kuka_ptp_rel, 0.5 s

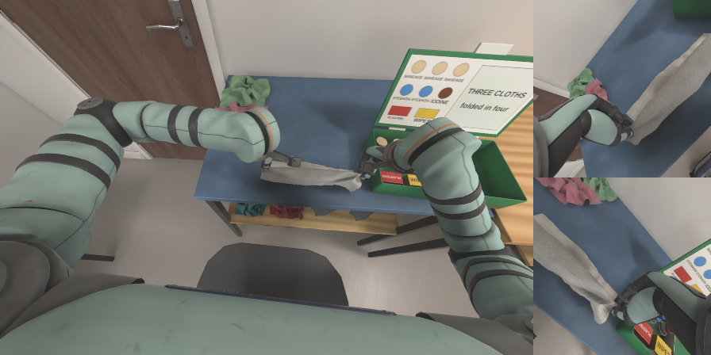R joints 29 40 -14 139 108 -159 119, 381 -218 926, -20 0 -98, 98 -2 -20, 0, tips 13 35 103, 17 47 105, 3 47 104. L joints 76 39 -67 127 97 -124 139, 384 39 924, -21 1 -98, -98 2 21, 0, tips 14 -35 104, 18 -46 105, 5 -42 103. Torso joints 236. Base. Head 6 54. Camera 133 6 1341, 46 6 -88, 10 -99 -1

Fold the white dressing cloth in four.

R: PTP_REL {A1 16.29, A2 18.50, A3 -8.79, A4 -2.64, A5 15.34, A6 14.88, A7 4.04}
L: PTP_REL {A1 8.06, A2 2.50, A3 3.74, A4 -2.73, A5 17.41, A6 0.93, A7 -1.45}
L: SET_thumb({thumb_x -0.5, thumb_y -1.0, thumb_z -0.5})
